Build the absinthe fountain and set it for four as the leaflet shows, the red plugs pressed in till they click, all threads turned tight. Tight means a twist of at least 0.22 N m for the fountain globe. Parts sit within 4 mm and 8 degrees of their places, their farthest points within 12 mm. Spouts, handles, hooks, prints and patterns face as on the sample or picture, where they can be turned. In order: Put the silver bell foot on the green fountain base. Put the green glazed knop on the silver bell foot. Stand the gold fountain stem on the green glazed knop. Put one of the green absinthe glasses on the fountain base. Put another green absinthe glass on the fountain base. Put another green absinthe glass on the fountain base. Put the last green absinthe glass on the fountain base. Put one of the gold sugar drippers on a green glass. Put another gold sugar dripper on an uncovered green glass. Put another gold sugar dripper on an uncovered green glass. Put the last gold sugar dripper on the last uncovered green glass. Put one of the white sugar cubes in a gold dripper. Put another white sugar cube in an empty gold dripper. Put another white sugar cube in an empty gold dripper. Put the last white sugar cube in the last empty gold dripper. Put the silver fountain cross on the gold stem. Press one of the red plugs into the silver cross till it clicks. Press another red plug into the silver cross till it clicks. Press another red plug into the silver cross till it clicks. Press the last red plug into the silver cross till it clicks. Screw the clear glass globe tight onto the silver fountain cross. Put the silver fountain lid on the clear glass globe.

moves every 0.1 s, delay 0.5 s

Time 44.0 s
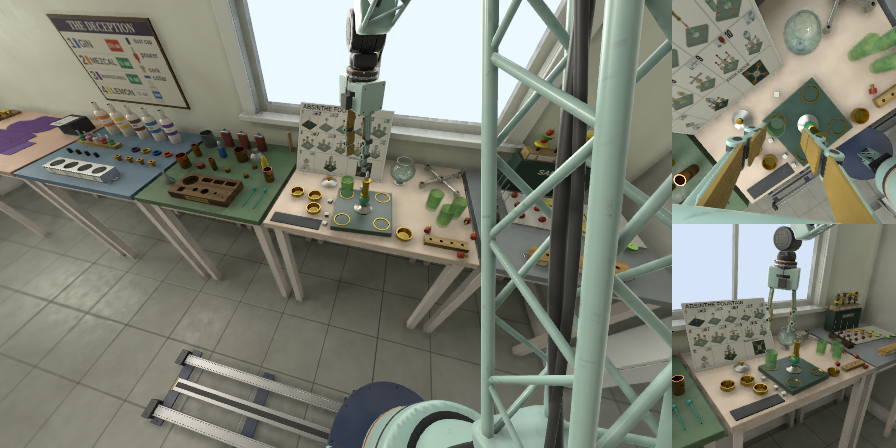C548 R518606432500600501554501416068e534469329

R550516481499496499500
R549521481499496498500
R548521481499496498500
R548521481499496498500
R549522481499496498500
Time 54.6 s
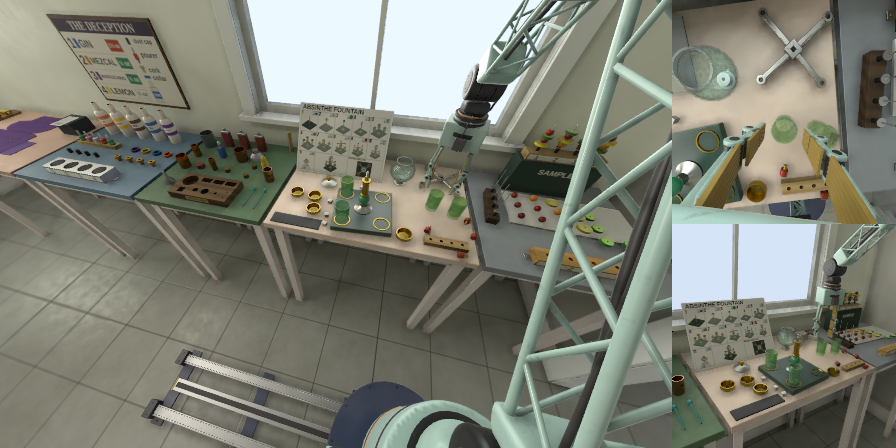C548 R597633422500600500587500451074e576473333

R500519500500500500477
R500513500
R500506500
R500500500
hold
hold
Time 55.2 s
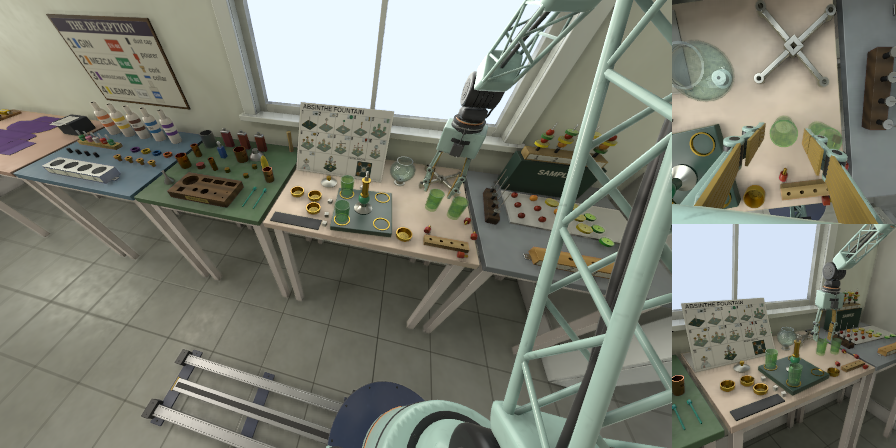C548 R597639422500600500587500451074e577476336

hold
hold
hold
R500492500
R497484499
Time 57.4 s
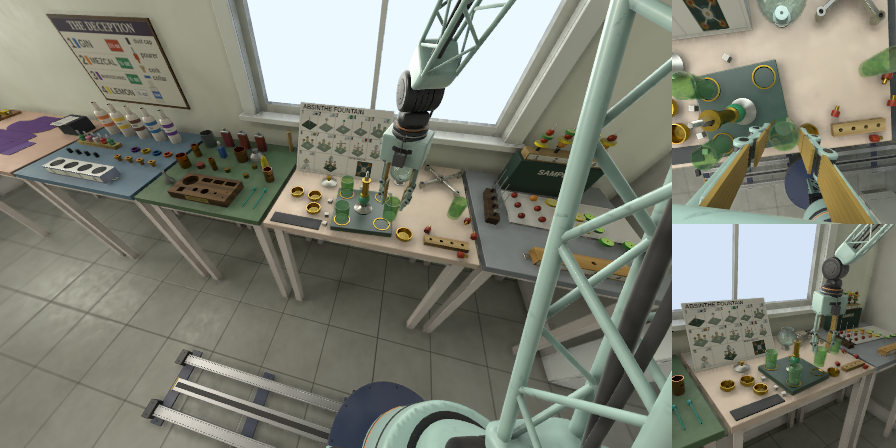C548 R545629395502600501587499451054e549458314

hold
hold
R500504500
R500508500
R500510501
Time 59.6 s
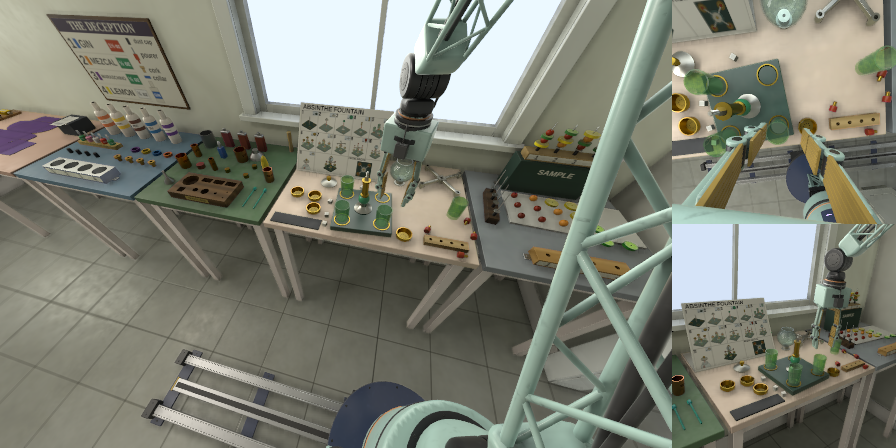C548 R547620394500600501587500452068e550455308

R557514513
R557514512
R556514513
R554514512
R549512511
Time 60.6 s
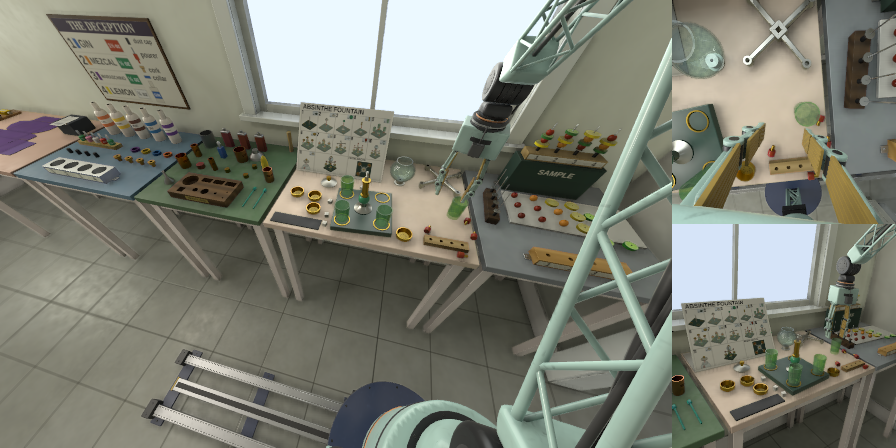C548 R604630407498600499587501452074e580467323

hold
hold
R500500499500500500500
hold
R500500500
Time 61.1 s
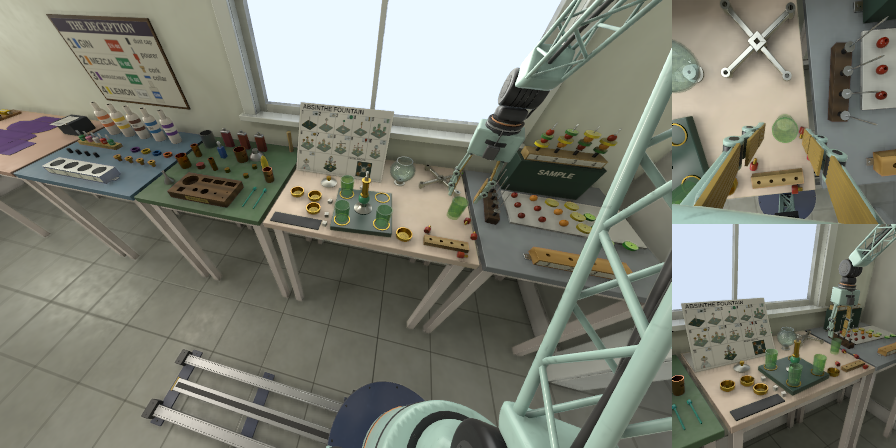C548 R616633410499600500587500452074e586471327

R499501500
R500508500
R500516499
R500521499
R500520499500500500477
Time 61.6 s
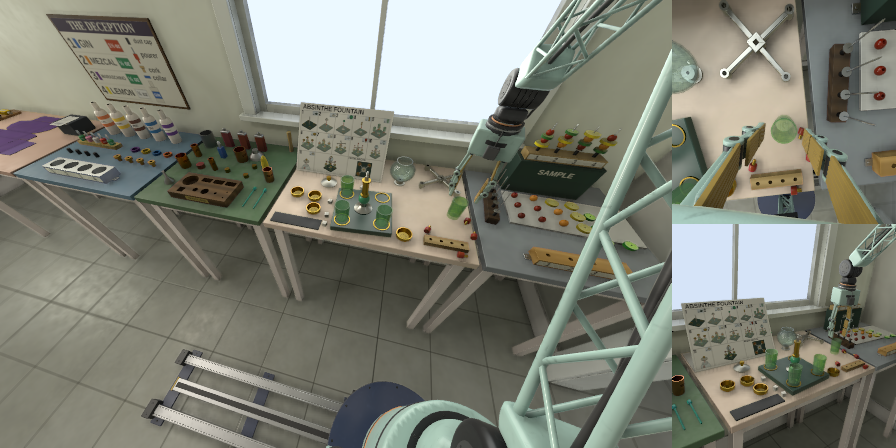C548 R616633410500600500587500452074e586471327

R500513500
R500506500
R500500500
hold
hold
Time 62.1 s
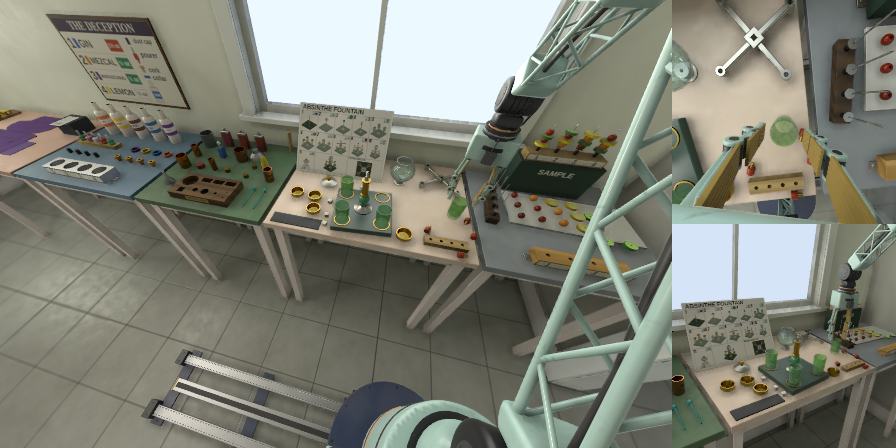C548 R616639410500600500587500452074e587473329

R500500500500500500496
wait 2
R500494500
R497488501
R486487504
R473491508
R459493512
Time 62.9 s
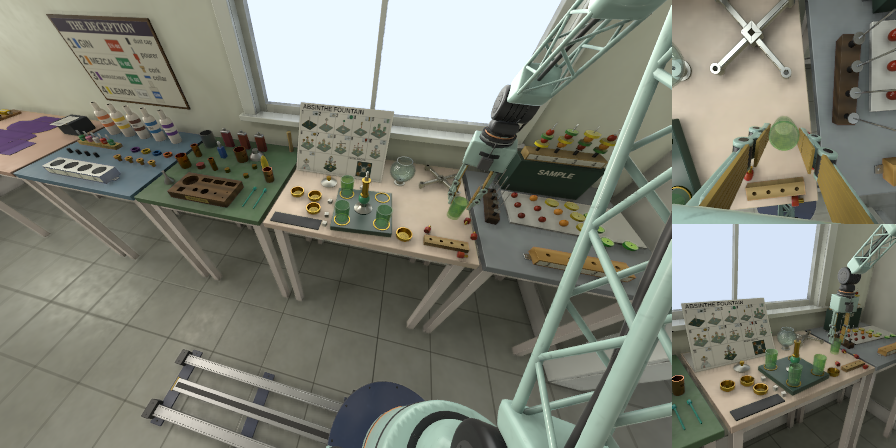C548 R616642410500600500587500452054e588475331

R451492514
R447492515
R447493515
R447493515
R448492514
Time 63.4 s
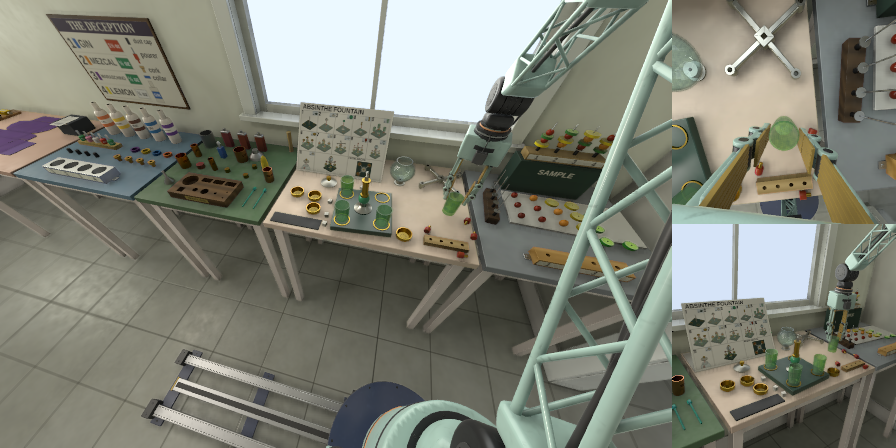C548 R609638412500600500587500451054e584472330

R448492515
R447492515
R447493515
R449492514
R456493513
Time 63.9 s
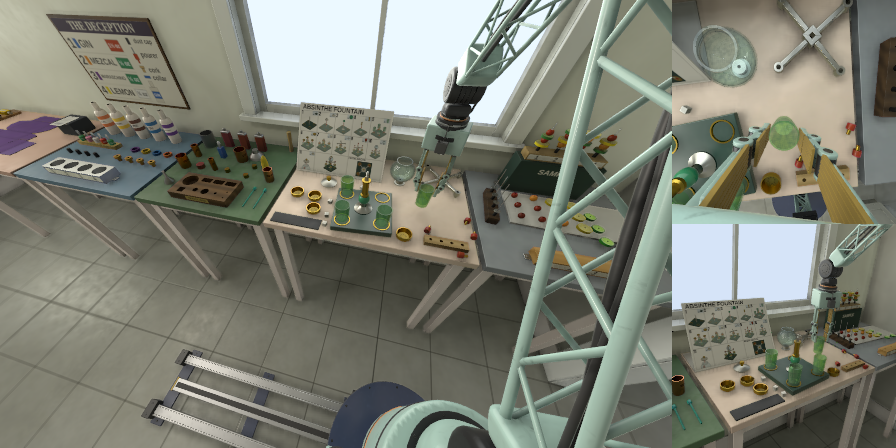C548 R581634420501600499587498451054e568471332

R464496510
R478502507
R491507503
R499507501
R501504500
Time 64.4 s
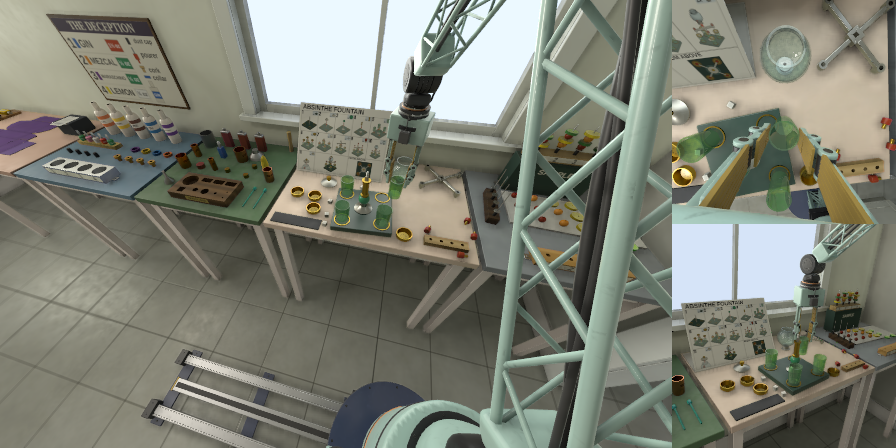C548 R554630427501600499587498451054e554472334

hold
R500501499
hold
hold
R500504500
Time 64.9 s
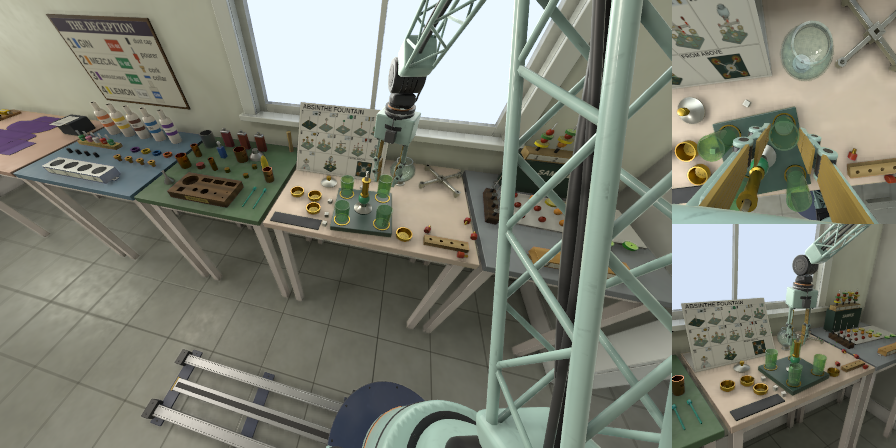C548 R546631430500600500587500452054e549474337

R500508499
R500510499
R500509500500500500513
R500506501
hold
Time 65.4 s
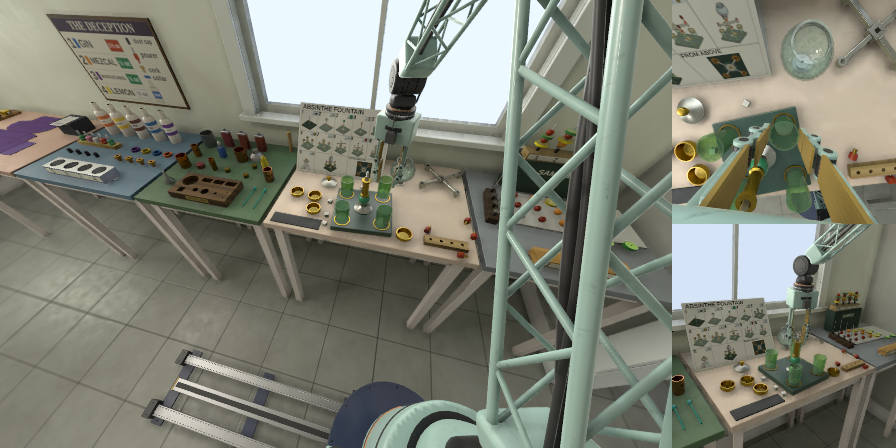C548 R546632429500600500587500452054e549474337

hold
hold
hold
R499492500
R499482500
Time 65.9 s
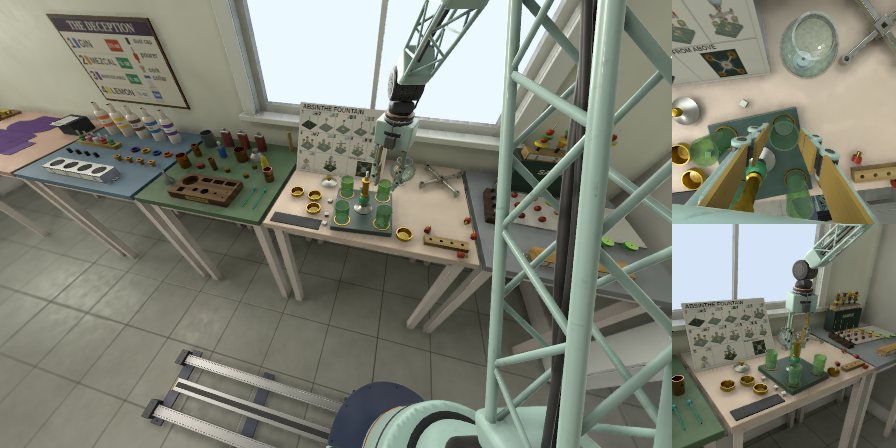C548 R546636429500600500587500452065e549476339

R499466499
R497455499500499500500
R491447498500497500500
R483448497500495500500
R471456495499493500500
R461464493499490500500
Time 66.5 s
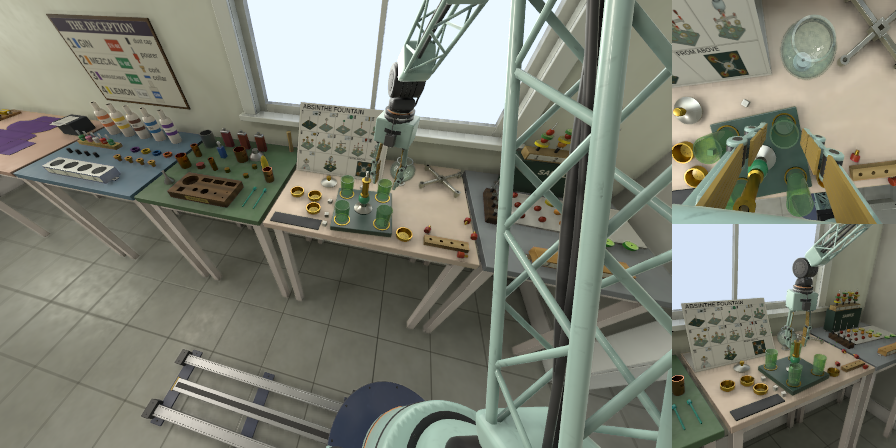C548 R546632429500600500587500452068e549474337

R452476492499488500500
R448485490499487500508
R445494491499486500500
R444499490499485501500
R444500490500485501500
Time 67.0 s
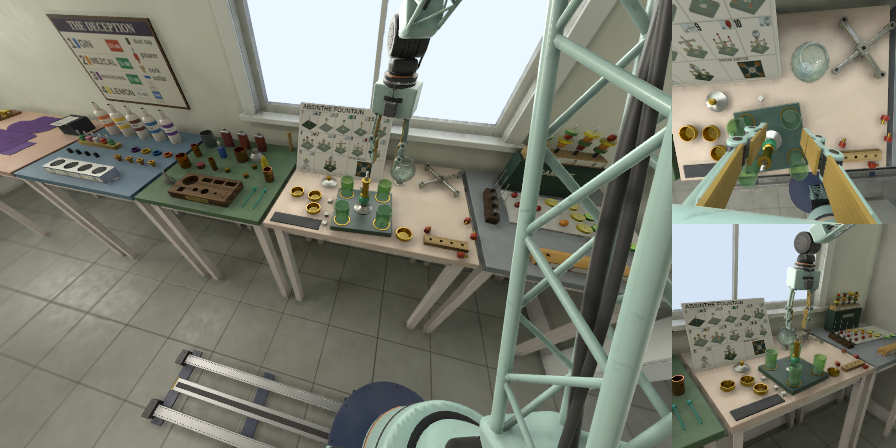C548 R539608428500600501590500457068e546465325

R445502490500486501500
R445506490499486501500
R447513491499486502500
R452523491500487502500
R458533492500489502500
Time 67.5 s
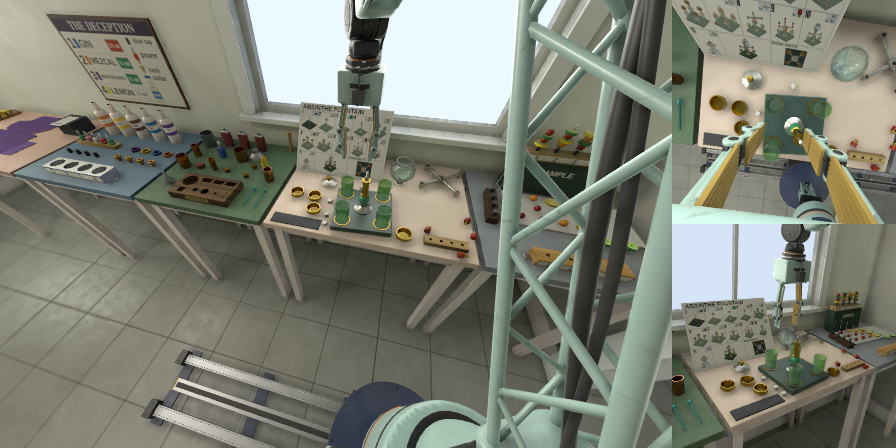C548 R512600423501600500598499480076e534463319

R468544494500492502500
R479551497500495502500
R490554498500497502500
R497556499
R500554500
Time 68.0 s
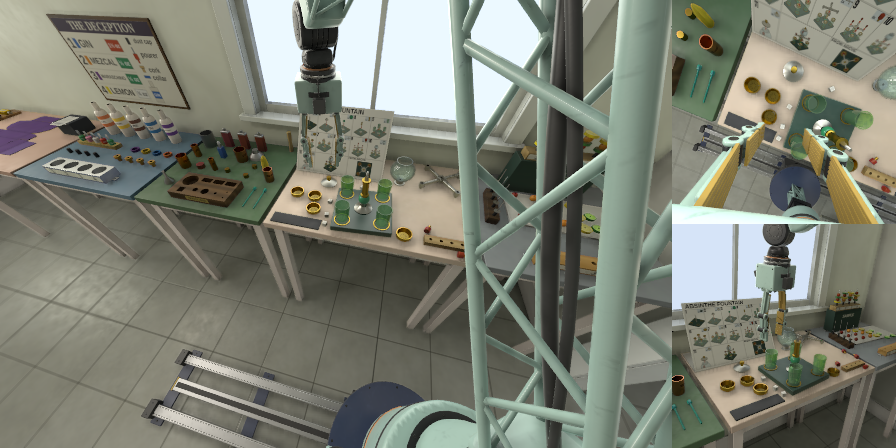C548 R485605418502600500600498505076e520466320

R501547500
R501534500
R501523500
R500512500
R500505500
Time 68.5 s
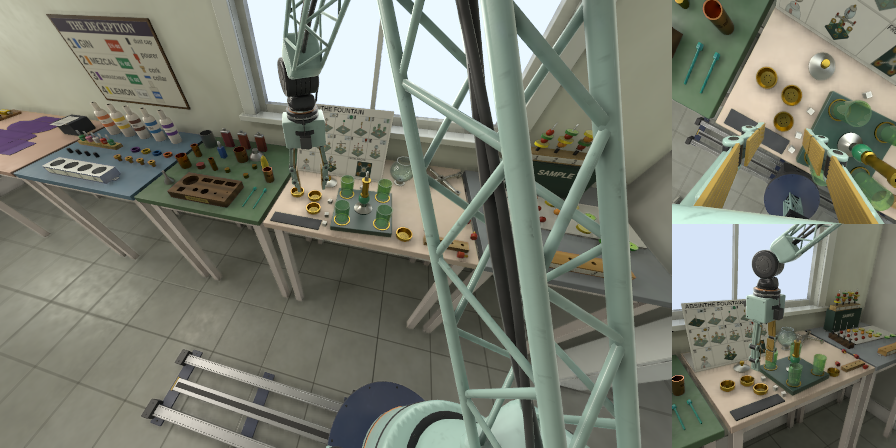C548 R475628416501600500599499515076e511475330

R500502500
hold
hold
hold
R500507500
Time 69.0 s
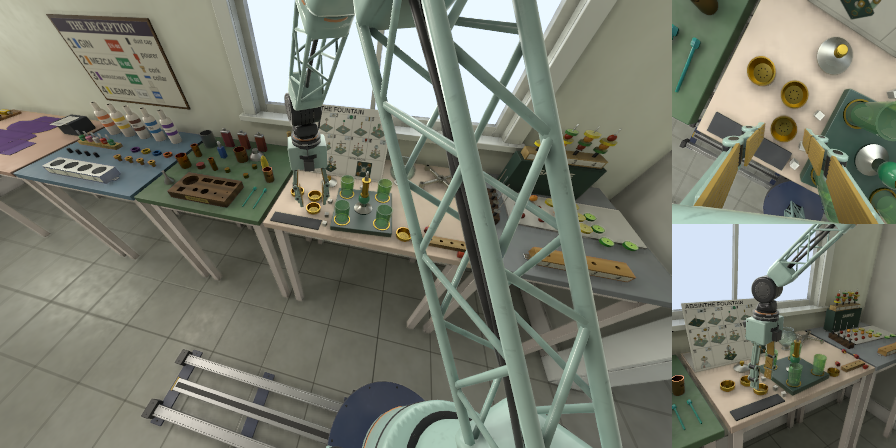C548 R475647416500600500599500514076e508482337

R500514501
R499518501
R500516501500500500475
R500510500
R500505500
R500501500
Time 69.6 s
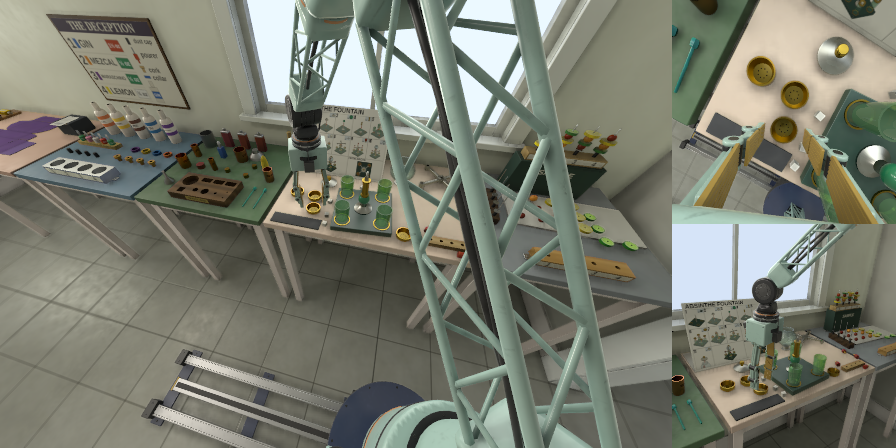C548 R475648416500600500599500514076e508483337

hold
hold
R500500500500500500493
hold
hold
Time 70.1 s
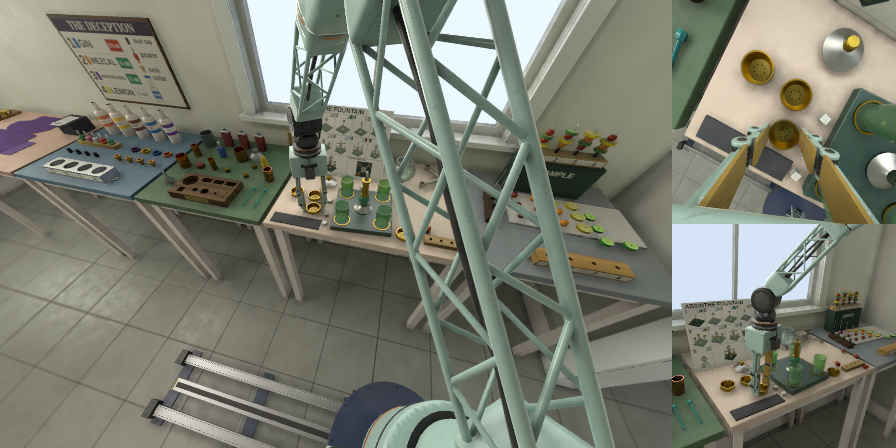C548 R474655416500600500599500514057e507486340

R501493500
R504484500500500500504
R515472502500499500500
R526465505
R534460506499498500500
R536458507499498500500
R538457507499498499500
R538456507500498499500
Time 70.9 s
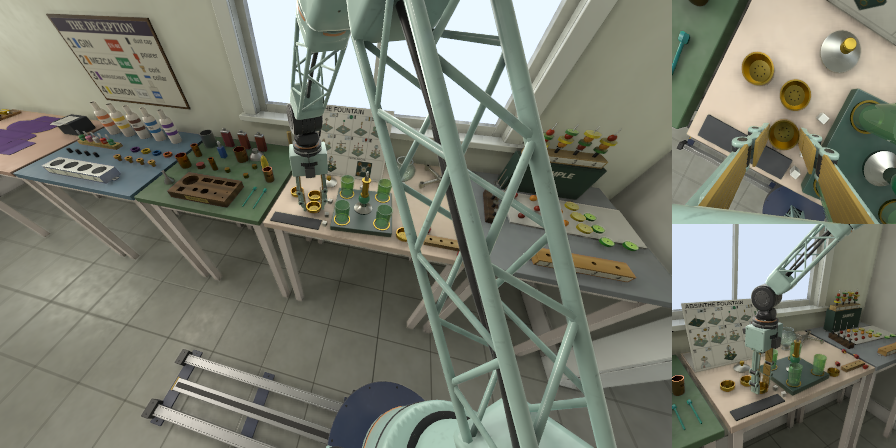C548 R475652416500600500599500514057e508485339

R538457507500498499500
R538457507499498498500
R538457508499498498500
R538458507499498498500
R541460507500498499500
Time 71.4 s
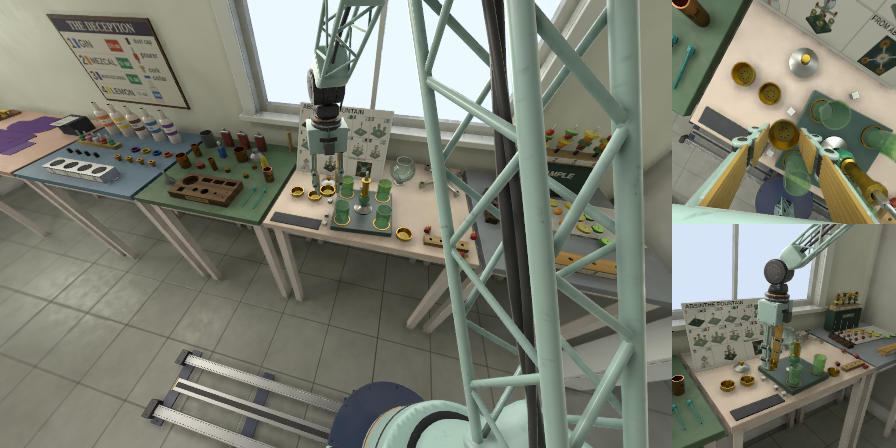C548 R492632419499600500598501517057e521474331

R544469508500498499500
R548486509499498499500
R549507510499497499500
R547527510
R542537508501498498500
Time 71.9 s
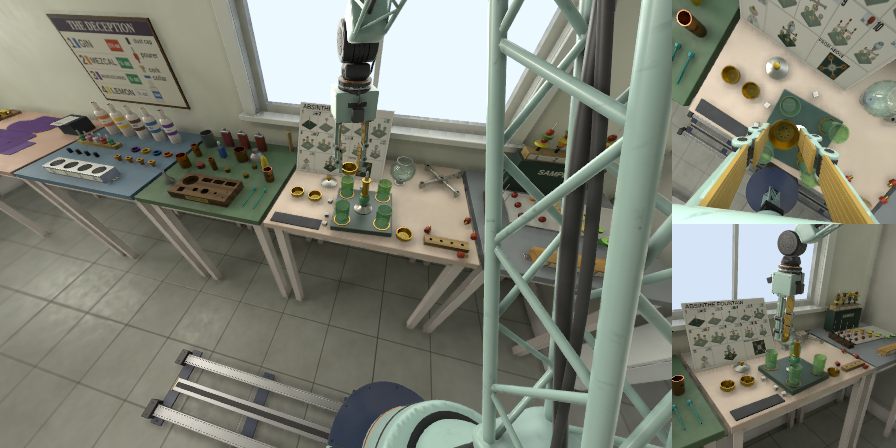C548 R511609423499600500598501521057e533465323

R533543506501498498500
R523543504
R512535502
R504524501
R500513500
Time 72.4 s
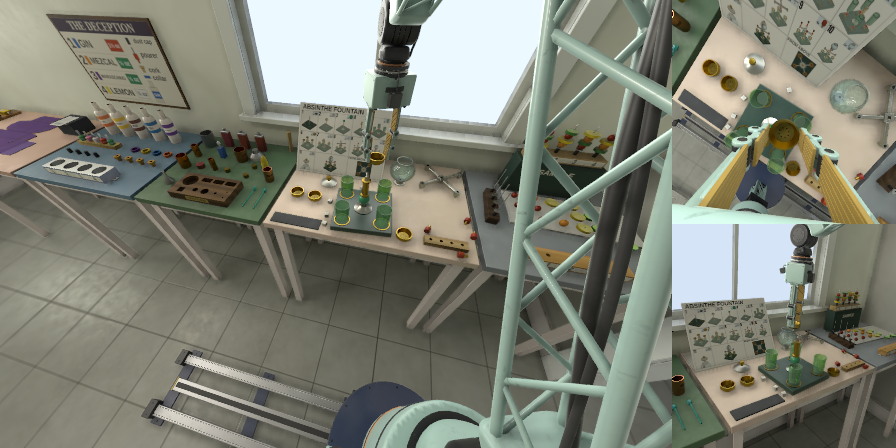C548 R533604427498600499597502525057e545465325

R499508499
hold
hold
hold
R500505500
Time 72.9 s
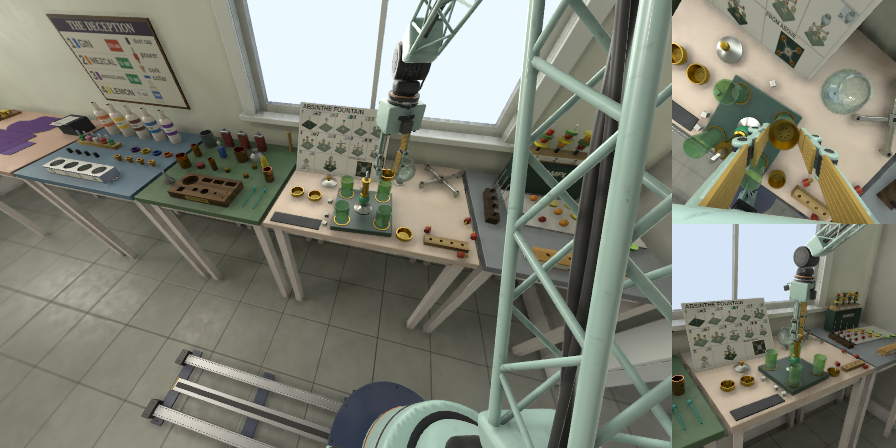C548 R546624430500600499596501527057e549472334

R500510500
R500513500
R500511499501500500513
hold
R500502500
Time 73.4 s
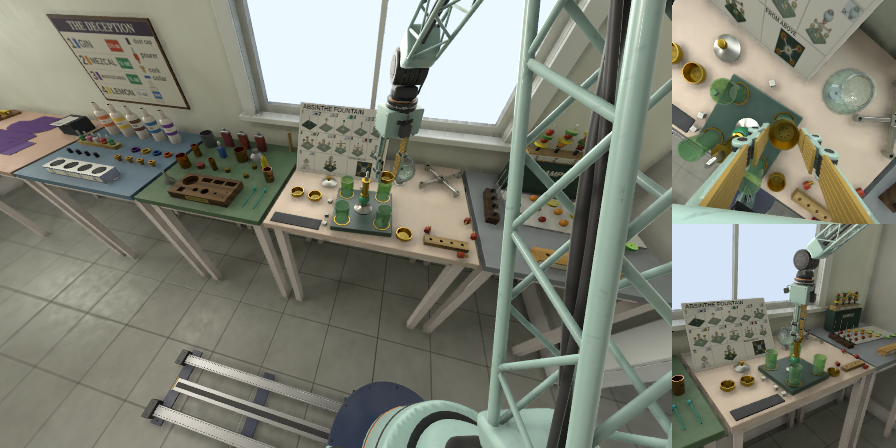C548 R546626429500600500596500527057e549472334

R500500500
hold
hold
hold
hold
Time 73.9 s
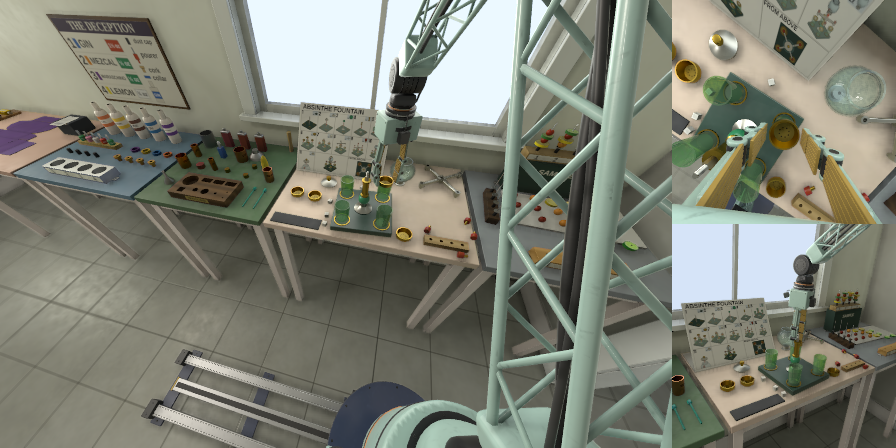C548 R546631429500600500596500527070e549474336

R500492500
R498483500
R491472501500499500500
R481470502499498500500
R466479503499496500500
R454492504500495500506
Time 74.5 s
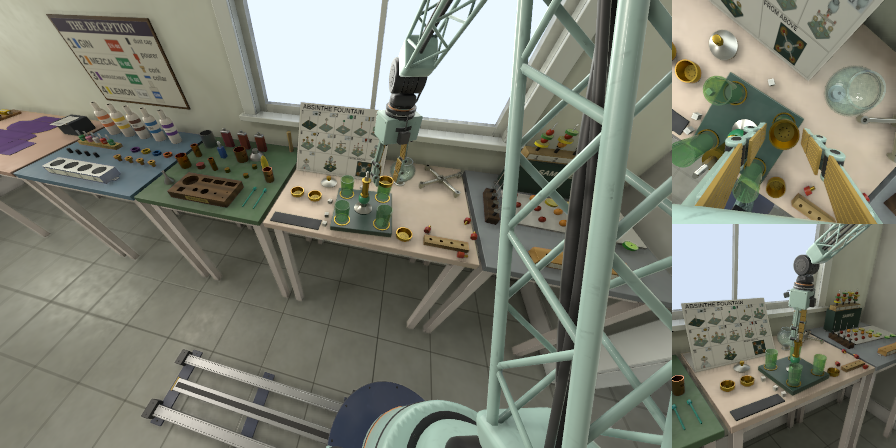C548 R546631429500600500596500527070e549473336

R446504505500494500500
R446507505500494500500
R446509505500494501500
R446510505500495501500
R446509505500495501500
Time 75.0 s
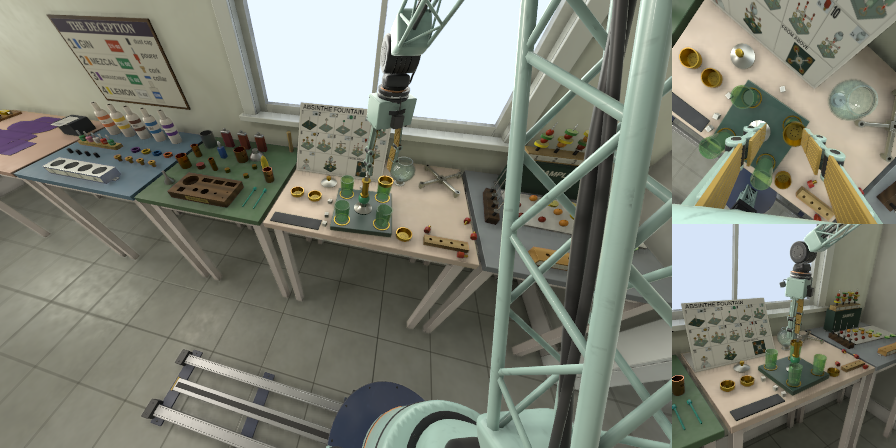C548 R536619430500600500595500531070e545470331

R445509504500494501500
R446510505500494502500
R447514505500494502500
R453523504501495502500
R459532503501496501500
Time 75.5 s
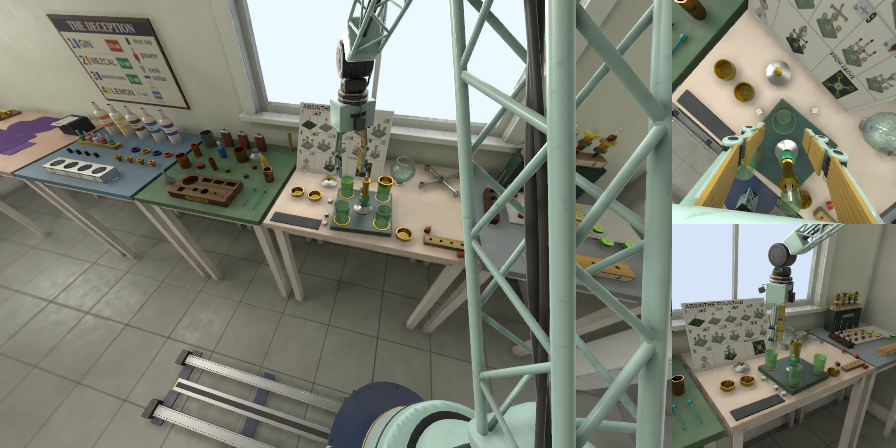C548 R508623432501600500592499540076e530474335

R472540503501497501500
R483541502
R494532501
R499521500501500502500
R501511500
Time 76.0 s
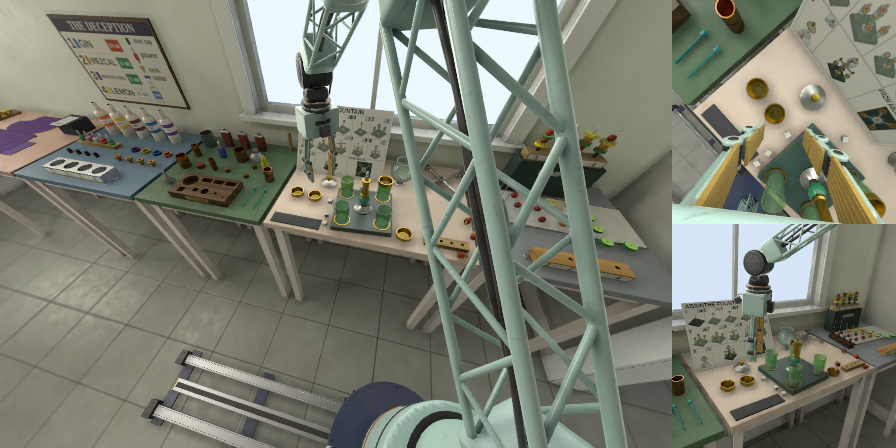C548 R481631435501600500587499549076e515483340

R501506500
hold
hold
hold
hold
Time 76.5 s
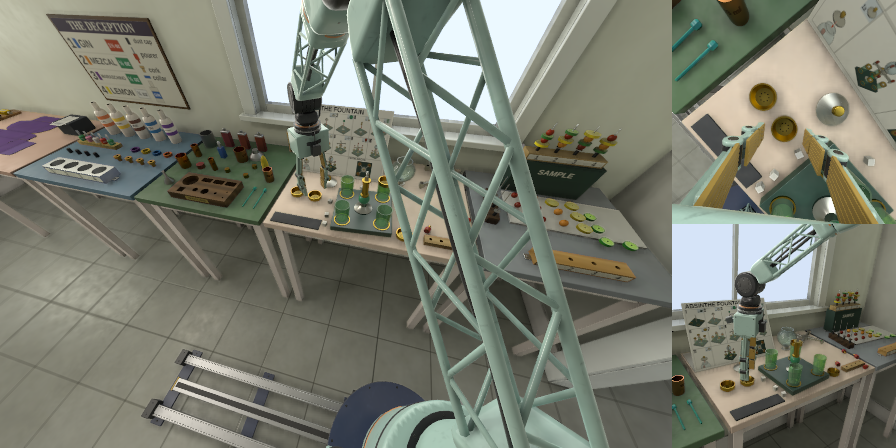C548 R475647435501600500586499551076e508492347

hold
R500507501
R500514501
R499518501
R500516501500500500475
R500511501
R500506500
